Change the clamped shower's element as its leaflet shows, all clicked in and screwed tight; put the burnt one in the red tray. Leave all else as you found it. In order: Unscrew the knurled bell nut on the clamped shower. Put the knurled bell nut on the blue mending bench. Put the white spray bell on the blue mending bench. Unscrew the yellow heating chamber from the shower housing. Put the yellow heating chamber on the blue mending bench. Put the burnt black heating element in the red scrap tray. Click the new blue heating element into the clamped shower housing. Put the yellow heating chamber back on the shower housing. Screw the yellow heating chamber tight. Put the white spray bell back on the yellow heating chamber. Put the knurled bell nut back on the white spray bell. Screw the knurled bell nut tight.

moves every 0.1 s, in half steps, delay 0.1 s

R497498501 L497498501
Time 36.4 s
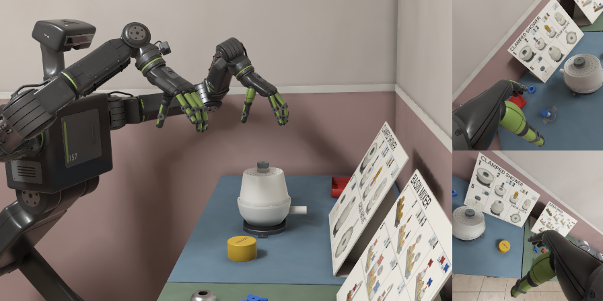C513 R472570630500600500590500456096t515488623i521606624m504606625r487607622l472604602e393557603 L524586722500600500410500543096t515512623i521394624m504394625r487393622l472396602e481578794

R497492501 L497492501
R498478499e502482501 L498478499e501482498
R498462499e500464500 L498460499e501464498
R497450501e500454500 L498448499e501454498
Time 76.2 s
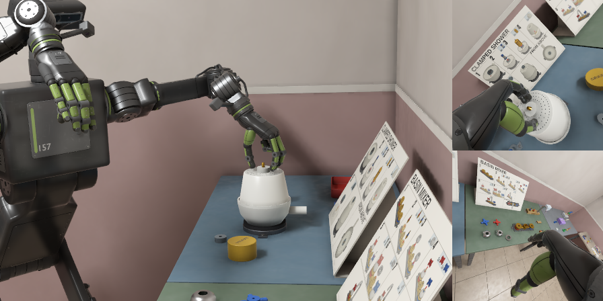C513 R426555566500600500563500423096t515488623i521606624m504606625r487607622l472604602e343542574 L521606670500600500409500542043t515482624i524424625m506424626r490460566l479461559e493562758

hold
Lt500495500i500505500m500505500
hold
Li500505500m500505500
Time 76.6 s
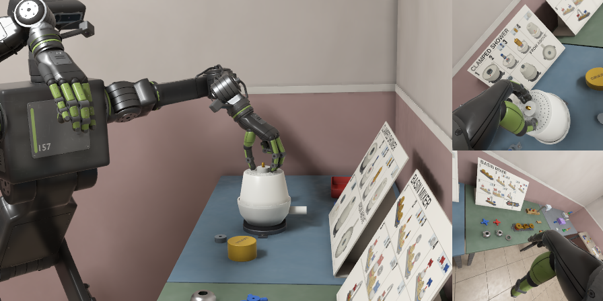C513 R426555566500600500563500423096t515488623i521606624m504606625r487607622l472604602e343542574 L521607670500600500409500542038t515479624i524427625m506427625r490460566l479461559e493563758

Lt500497500i500505500m500505500
Lt500497500i500505500
Lt500497500
Lt500493499i499504499m500504499r500500499
Lt502477493i498512496m500512495r500500497l500500498
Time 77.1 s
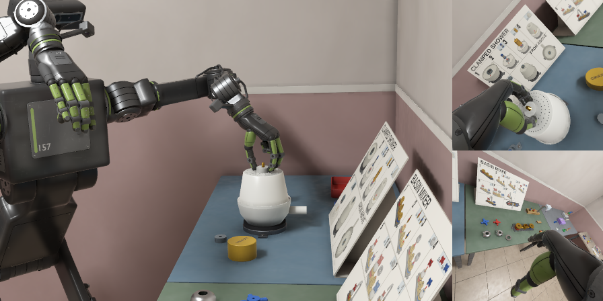C513 R426555566500600500563500423096t515488623i521606624m504606625r487607622l472604602e343542574 L521607670500600500409500542029t515475624i524432626m506432626r490460566l479461559e493563758

Lt504464485i498519494m499518492
Lt503469488i498517495m499515494r500500497l501500497
Lt503471489r500500497
Lt502476492i498514496m501511496r500500497l501499498
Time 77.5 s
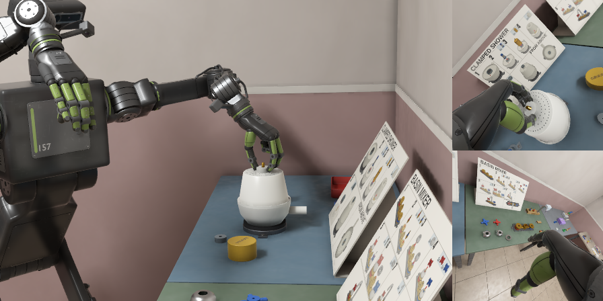C513 R426555566500600500563500423096t515488623i521606624m504606625r487607622l472604602e343542574 L521607671500600500409500542024t515472624i524433625m505435625r490460563l479460557e493563758

Lt502482495i498511497m501508497r500500497l501499498
Lt501485496i499510498m501507498r500500497l500500498
L498490499t501487497i499509498m500506498l500500498
L498478499t501489497i499508498m500505498r500499497l500500498
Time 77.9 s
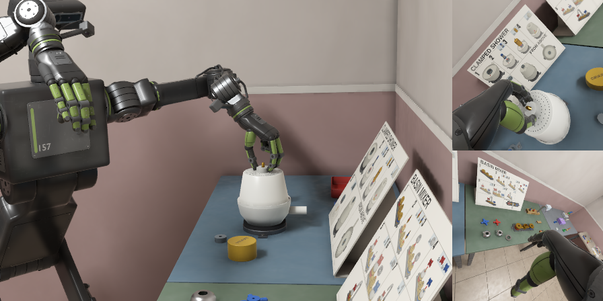C513 R426555566500600500563500423096t515488623i521606624m504606625r487607622l472604602e343542574 L521607671500600500409500542025t515473624i524433625m506435625r490460559l479460554e493563758

L497466501t501487497l500499498
L497456501t502485496i498508498m500506498
L498432499t502481494i498510497m500508497r499499499l500499499e501476494
L497408503500502500500t503477492i498512496m500510496
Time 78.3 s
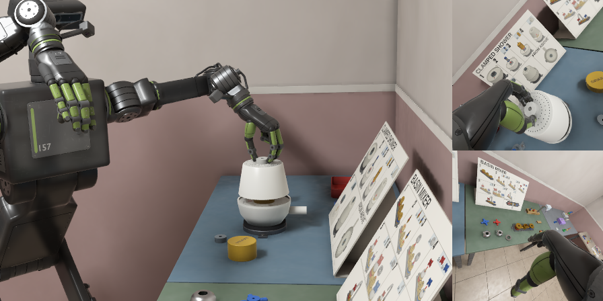C513 R426555566500600500563500423096t515488623i521606624m504606625r487607622l472604602e343542574 L521599670500600500409500542025t515474624i524433625m506435625r490459557l478459552e493562757

L490390513500512500500t503474491i498514496m499512495r500498499
L480394530500526500500t503471489i497516495m499514494
L465430565500552500500t504471489i497517495
L451474596502576501500
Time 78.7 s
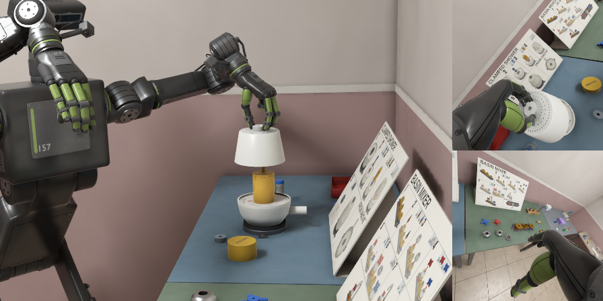C513 R426555566500600500563500423096t515488623i521606624m504606625r487607622l472604602e343542574 L519578675500600500416500555024t515473624i524433625m506435625r490457556l478458551e492558758

L445512609502586501500t503473490i498516495m500513495
L448538604500582500500t503476492i498515496m500511496r499500500e442612557
L457570582500568500500t502479493i498513496m500510496e440610541
L465598559502552501500t502481495i498511497m500509497e436602531
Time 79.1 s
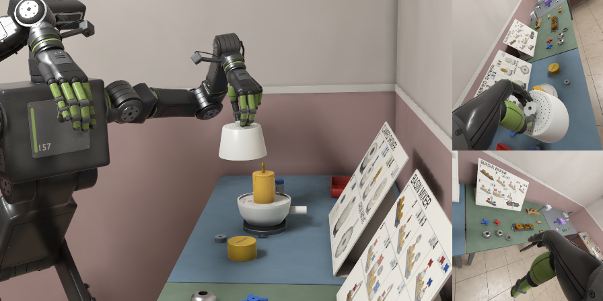C513 R426555566500600500563500423096t515488623i521606624m504606625r487607622l472604602e343542574 L508583697501600499462501592024t515473624i524433626m506435625r490457556l478458551e481579772

L472614544501540503500t502483495i499510497m500508497e431588526
L478616534501530503500t502485496m500507498e428576525
L485608524502520501500m500506498e437556518
L492600514t502482495i498511497m500508497e444544512
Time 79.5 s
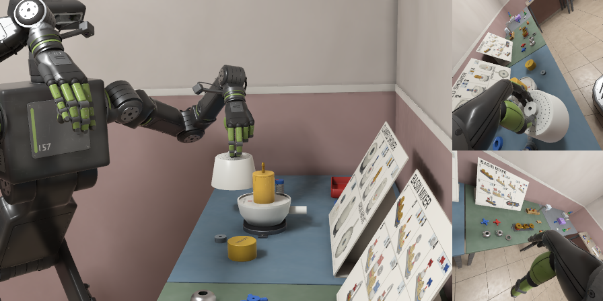C513 R426555566500600500563500423096t515488623i521606624m504606625r487607622l472604602e343542574 L502607706500600500488500599025t515474624i524433625m506435625r490457556l478458551e467599778

L496580505500504500500t502479493i498512496m500509496e457534507
L497560501t502478493i498513496e470524504
L498538499t503477492m500510496
L498522499t503474491i498514496m500511496
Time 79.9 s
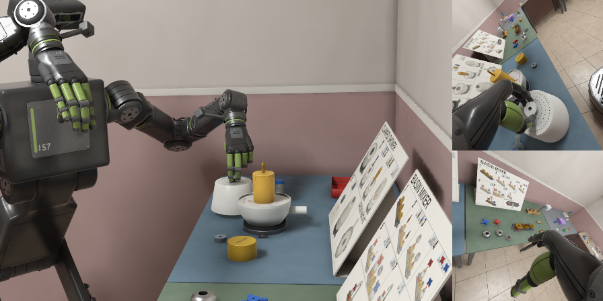C513 R426555566500600500563500423096t515488623i521606624m504606625r487607622l472604602e343542574 L502624707499600500491500600024t515473624i524433625m506435625r490457556l478458551e457606780

L497508501
L497500501
Lt503476492
Lt503478493i497513496m499510496
Lt502484496i498509498m500507498
Lt501494499i499503499m500502499
Lt500501500i501499500m500499500
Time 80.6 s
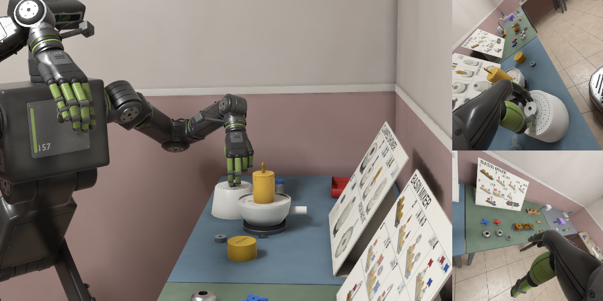C513 R426555566500600500563500423096t515488623i521606624m504606625r487607622l472604602e343542574 L502626707500600500491500600025t515474624i524433625m506435625r490457556l478458551e456607780

L498498499t500503500i501497500m500497500
Lt500505500i500495500m500494500
Lt500508500i499491500m500490500r500501502l500502504
Lt500506500i499491500m500493500r500502506l500501503
Lt500503500i499493500r500501504l501501506
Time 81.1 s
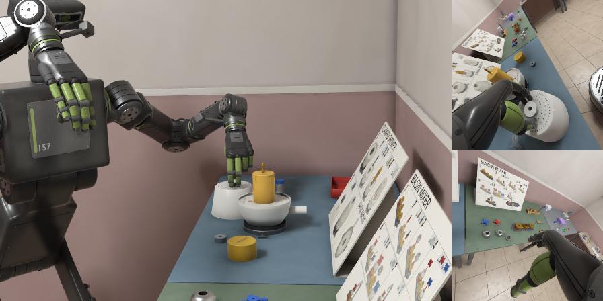C513 R426555566500600500563500423096t515488623i521606624m504606625r487607622l472604602e343542574 L502626707500600500491500600037t515479624i525427625m506428625r490458556l478459552e456607780

L498494499r501503504l501501504
L498480499t500499500i500501500r500502504l501501504
L499462497500504500500t500506500i500497500m500493500r500501503
L506440485500522500500t500512500i500491500m500487500e551470488
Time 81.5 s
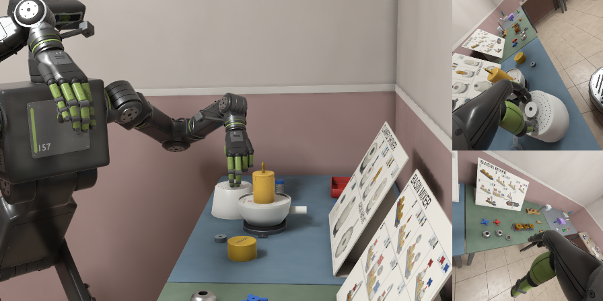C513 R426555566500600500563500423096t515488623i521606624m504606625r487607622l472604602e343542574 L502624707500600500491500600045t515482624i524421625m506424625r490461563l479461558e456606780

L514424469500544500500r500499501e583446476
L524414451500570500500r500499501e611404462
L530416437502590501500r500499502e619362450
L534430434500594500500e605336437
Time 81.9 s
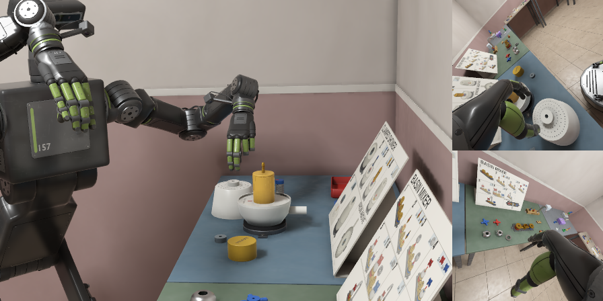C513 R426555566500600500563500423096t515488623i521606624m504606625r487607622l472604602e343542574 L505610701500600500523500597066t514494624i524413625m506412625r490460565l479461559e473594776

L532448438500592500500e583332421
L529468434500596500500e570350387
L529484430498598499500e561384357
L531492431498596499500e547428350
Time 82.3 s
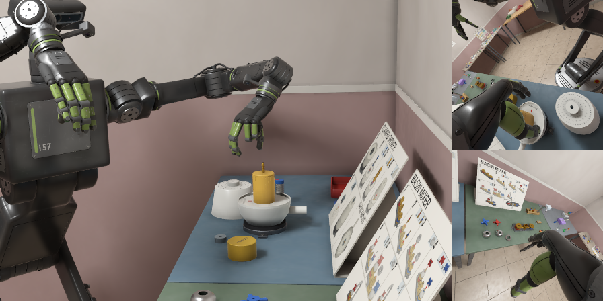C513 R426555566500600500563500423096t515488623i521606624m504606625r487607622l472604602e343542574 L513598688500600501581500559068t515494624i524412625m506412625r490460566l479461559e493559757

L528494436498590499500
L523500447500578500500
L518500460500562500500
L511504476498540499500
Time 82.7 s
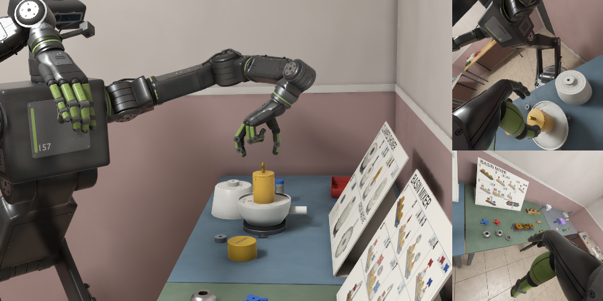C513 R426555566500600500563500423096t515488623i521606624m504606625r487607622l472604602e343542574 L520598674499600500600501497068t514494624i524412625m506412625r490460566l479461559e500548727

L502510490499518497500
L501510498501506498500
L498506499
hold
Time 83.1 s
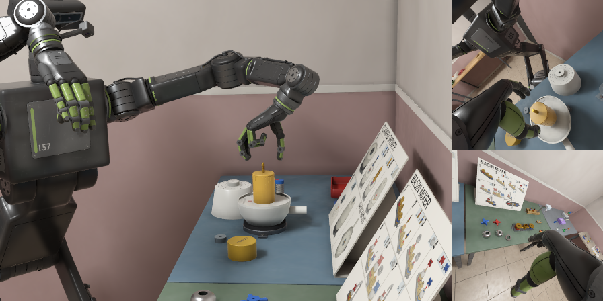C513 R426555566500600500563500423096t515488623i521606624m504606625r487607622l472604602e343542574 L522600670500600500598501478068t514494624i524412625m506412625r490460566l479461559e501549719

hold
hold
hold
hold
L497516501
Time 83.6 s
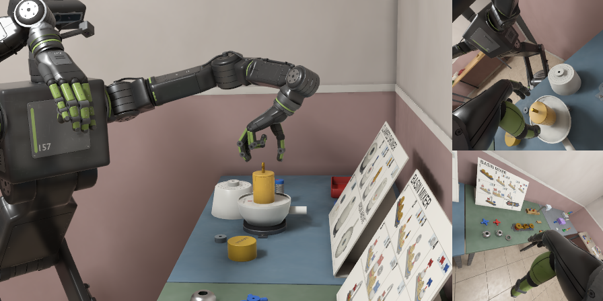C513 R426555566500600500563500423096t515488623i521606624m504606625r487607622l472604602e343542574 L522600670500600500598500478068t514494624i524412625m506412625r490460566l479461559e501549719

L497536501e502510496
L499554502e502514495
L498558499498502499500
L497546501
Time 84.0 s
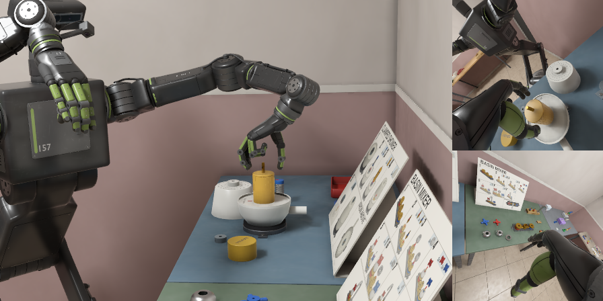C513 R426555566500600500563500423096t515488623i521606624m504606625r487607622l472604602e343542574 L522607670500600500598500478068t514494624i524412625m506412625r490460566l479461559e502551718

L497528501t501493500i500506500m500506500
L497510501t501487500i500512500m500512500
Lt500488500i500512500m500512500
Lt500498500i500501500m500500499
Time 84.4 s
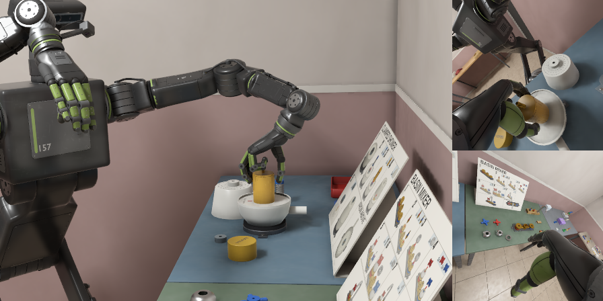C513 R426555566500600500563500423096t515488623i521606624m504606625r487607622l472604602e343542574 L522615670500600500597500477055t515488624i524418625m506417625r490460566l479461559e502554718

Lt501484497i499507499m500506498r500500498l500500499
Lt503465490i498516497m500515495r500500497l500500497
L500496500500492500500t504456484i498524495m499522493r500500497l501500497
L497496501500452500500t504458485r500500497
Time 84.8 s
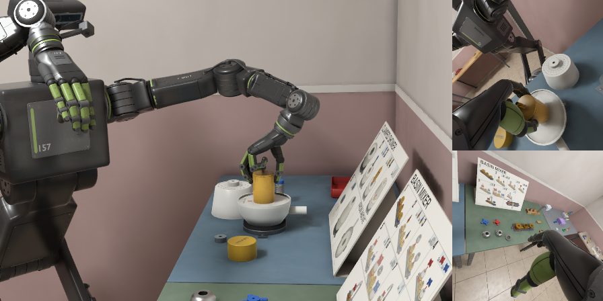C513 R426555566500600500563500423096t515488623i521606624m504606625r487607622l472604602e343542574 L522615670500600500597500477049t515483624i524419625m506419625r490460564l479461558e502554718

L496496500501408498500t506455482i497529493m500527492r500500497l501499498
L494494499499386497500r500500497l501499498
L496496500498380499500t510455482i496527494r500500497l500500498e484530615
L497496501498380499500t508457484i495524494m498524493r500500497l500500498
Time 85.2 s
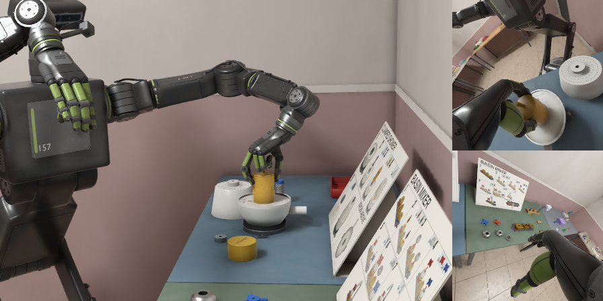C513 R426555566500600500563500423096t515488623i521606624m504606625r487607622l472604602e343542574 L522615670501600501595499532047t513483624i526421625m507420625r490460561l479460555e501556732

L497496501500382500500t506461487i496522496m498520495l500500498
L497496501498390499500t504465489i497519496m499518495r500499498l500499498
L497496501498398499500t502468491i498518497m501515496
L496496500498406499500t501470492i497517497m501514497r500499499l500499499
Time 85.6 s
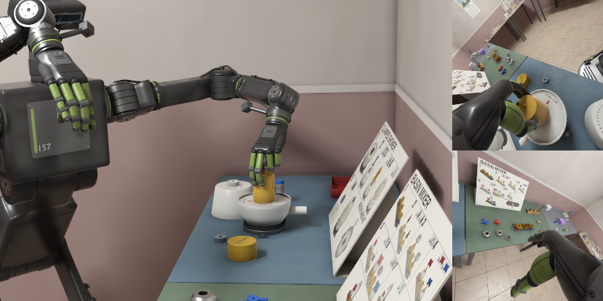C513 R426555566500600500563500423096t515488623i521606624m504606625r487607622l472604602e343542574 L522615670500600501537499593047t517483624i524421625m505421625r490460558l479460552e495563754

L496496500498412499500t501471492r499499499l500499499
L496494500498416499500i498517497
L496494500500416500500t501467491i498519497m500516496r500499499
L496494500500416500500t502462488i498522496m500519495r500498499
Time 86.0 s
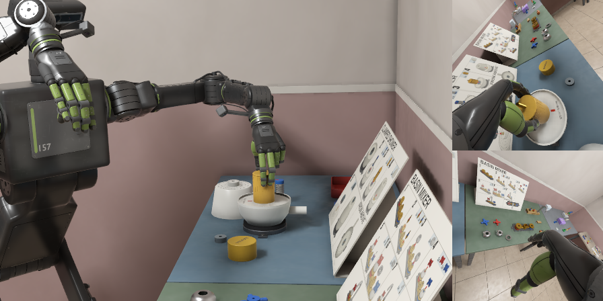C513 R426555566500600500563500423096t515488623i521606624m504606625r487607622l472604602e343542574 L521615670500600500472500596048t517484624i524421625m506421625r490458557l478459551e489568764

L496496500500414500500t503461487m500520494
L497496501500410500500
L497494501500406500500e527468449
L497496501500396500500t503462488m500519495
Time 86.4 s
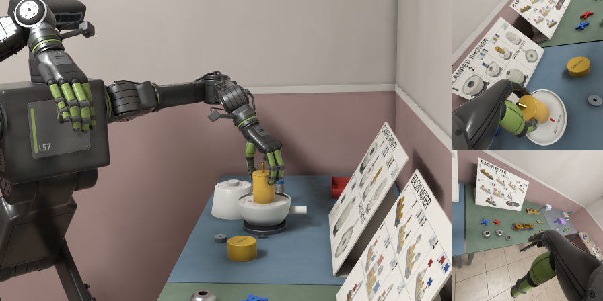C513 R426555566500600500563500423096t515488623i521606624m504606625r487607622l472604602e343542574 L521615670500600500420500560048t516483624i525421626m506421625r490457556l478458551e491567761

L498496499500388500500
L498496499502384501500t503464489i497520496m500518495
L500496500503382499500t503465489e530458384
L500496500503382499500t503466490i497519496m500517495
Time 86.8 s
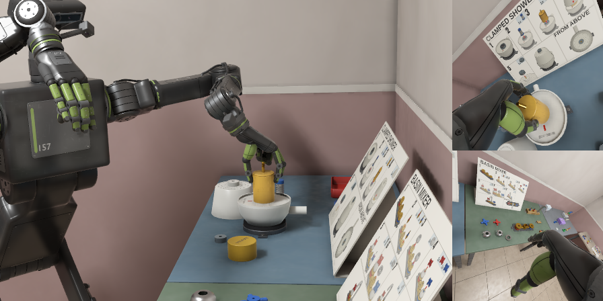C513 R426555566500600500563500423096t515488623i521606624m504606625r487607622l472604602e343542574 L521614670499600499401499484048t516484624i525421626m506421625r490457556l478458551e499558743

L500496500502382501500t503467491i497518497m500516496e510476397
L500496500500412500500e503478429
L499494502501458498500
hold
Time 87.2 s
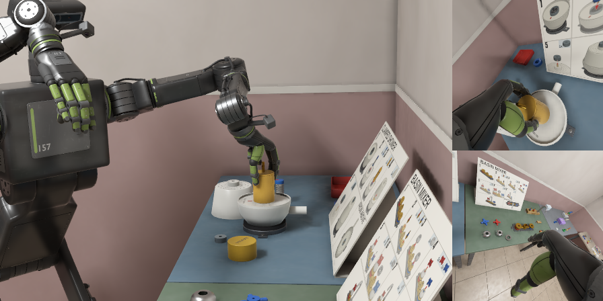C513 R426555566500600500563500423096t515488623i521606624m504606625r487607622l472604602e343542574 L521614670500600500441500419048t515484624i525421626m506421625r490457556l478458551e502553723

L499496502
Lt503468492i497517497m500515496
Lt501484498i499508499m500507499
Lt500501500i500499500m500499500
Lt500502500i500497500m500498500
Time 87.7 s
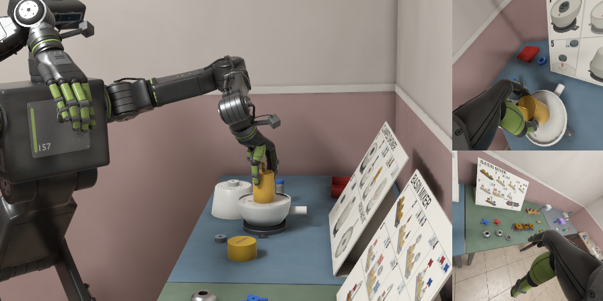C513 R426555566500600500563500423096t515488623i521606624m504606625r487607622l472604602e343542574 L521614670500600500445500416049t515485624i524421626m506421626r490457556l478458551e502552722

Lt500503500i500496500m500496500
Lt500507500i500494500m500493500r500502502l500501502
Lt500505500i500497500m500495500r500501503l500501503
Lt500502500i499500500m500500499r500502506l501503504
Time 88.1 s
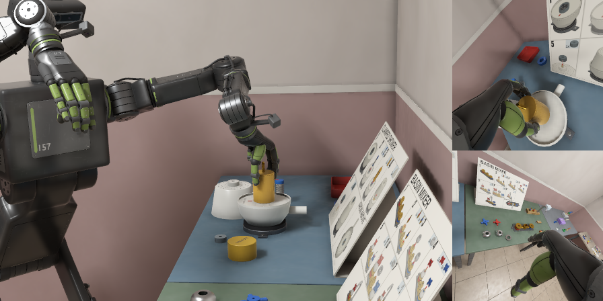C513 R426555566500600500563500423096t515488623i521606624m504606625r487607622l472604602e343542574 L521614670500600500445500416061t515491625i524415626m506415626r490458557l478459552e502552722

Lt500498500m500503500r500500504l501501505
Lr500500502
Lt500501500i500498500m500498500r500500502l500500503
L497498501500530500500r500500502
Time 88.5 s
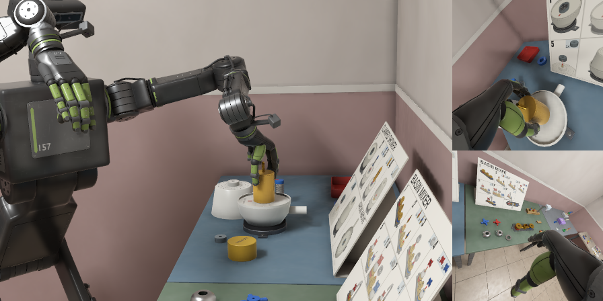C513 R426555566500600500563500423096t515488623i521606624m504606625r487607622l472604602e343542574 L521614670500600500445500416059t515491625i524416626m506417625r490458562l479461557e502552722

L497498503499576502500m500498500r500500502l500500502
L496498505499606502500r500500502e491508586
L496496505498616499500
L497496503498618499500r500501501
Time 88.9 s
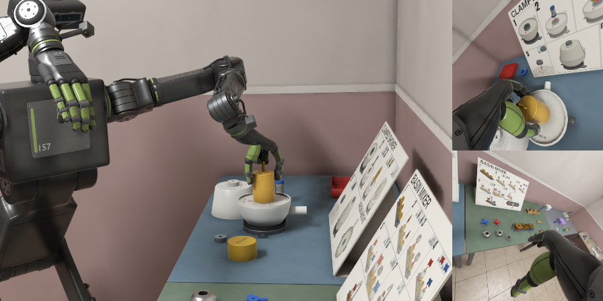C513 R426555566500600500563500423096t515488623i521606624m504606625r487607622l472604602e343542574 L521614670499600500408499460063t515492625i524414626m506414625r490459565l478461559e501553733

L497498501500616500500r500501501
L497498501500612500500
L497496501498606499500
L497496501498598499500
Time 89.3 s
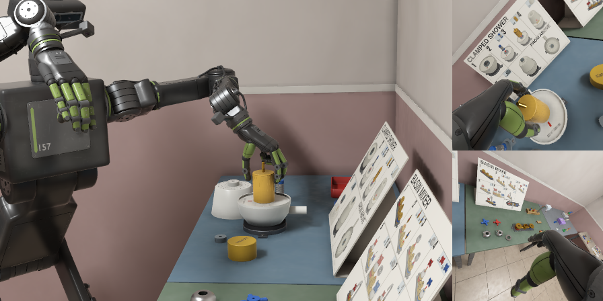C513 R426555566500600500563500423096t515488623i521606624m504606625r487607622l472604602e343542574 L521614671499600501409499542063t515492625i524414626m506414625r490460566l478461560e494563755

L500496500497590501500
L502498501497584501500
L502498501497582501500
L500498500499584502500
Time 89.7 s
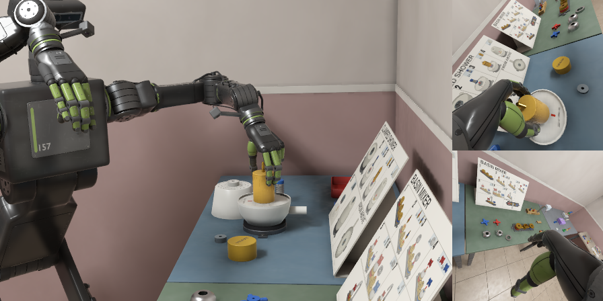C513 R426555566500600500563500423096t515488623i521606624m504606625r487607622l472604602e343542574 L521614671500600501456499590063t515492625i524414626m506414625r490460566l478461560e489568764

L499496497500584500500
L500496500500588500500
L500496500500592500500
L498498499497598501500
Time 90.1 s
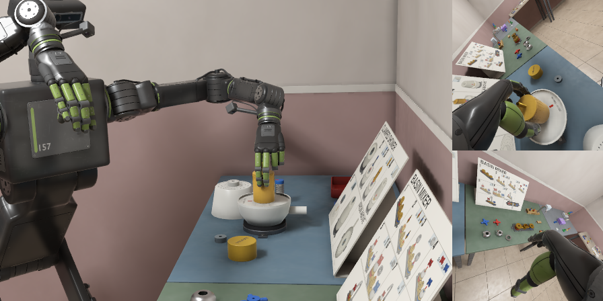C513 R426555566500600500563500423096t515488623i521606624m504606625r487607622l472604602e343542574 L522614671500600501518499598063t515492625i524414626m506414625r490460566l478461560e492566760

L496498498499608502500
L498498499500614500500e535474397
L499496497500618500500
L498496499500618500500t500499500m500501500
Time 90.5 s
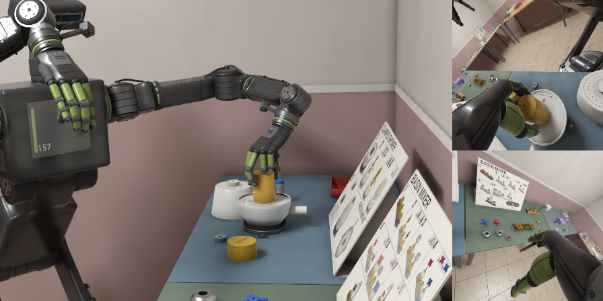C513 R426555566500600500563500422096t515488623i521606624m504606625r487607622l472604602e343542574 L522614670500600500583500556063t515492625i524414626m506414625r490460566l478461560e499561742

L498498499500618500500t501486499i500506500m500507499r500500499l501500499
L499498502501602498500t500494500m500507500r500500501l501500500e508492414
L497498501503560499500t500497500i500502500m500503500r500500501
Lt501482497i499509499m500509498r500500499l500500499
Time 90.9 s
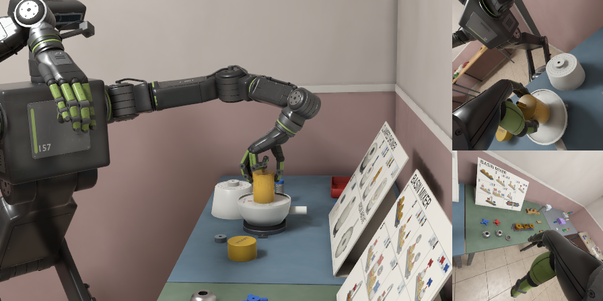C513 R426555566500600500563500423096t515488623i521606624m504606625r487607622l472604602e343542574 L522614670499600499598500481052t515486624i524418626m506419625r490460566l479461559e503559722

Lt503463489i499518497m500518495r500500497l500500497
L498498504501486498500t504455483i498523495m500522493
L498496504501442498500r500500497l501500497
L497496503501402498500t506453481i498526494m499526492r500500497e495506575
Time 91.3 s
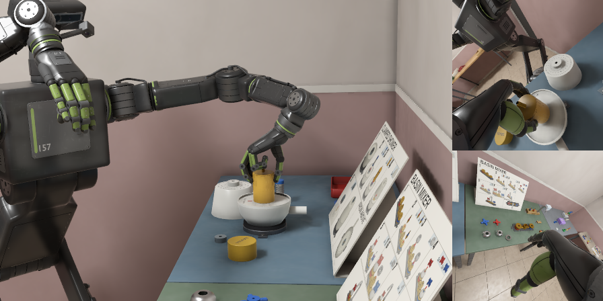C513 R426555566500600500563500423096t515488623i521606624m504606625r487607622l472604602e343542574 L522614670500600500599500486048t514482624i524420625m506420625r490460563l479461557e503559720

L496496505500384500500t506456483r500500497l500499498
L496496505498382499500t505460486i498522496m499522494r500500497l500500498
L495496502498382499500t505467490i498518497m500518496l500500498e471514610
L495496502498382499500t504474494i498514498m500515497r500499497l500499498
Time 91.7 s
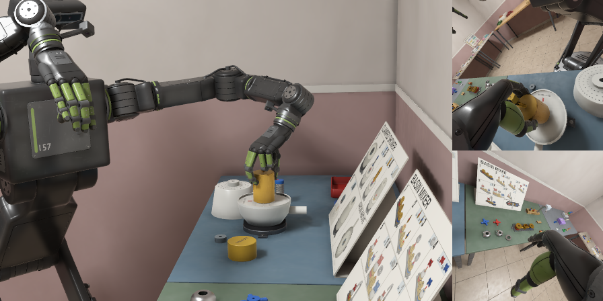C513 R426555566500600500563500423096t515488623i521606624m504606625r487607622l472604602e343542574 L522614670500600501577499564048t514483624i524420625m505420625r490460560l479460554e500561739

L495496502498390499500t503480496i498511499m500512498l500499498
L496496500498398499500t503484497i499509499m500510498
L496496500498404499500r499499499l500499499
L494496499498412499500t503477496i499512499m500512498
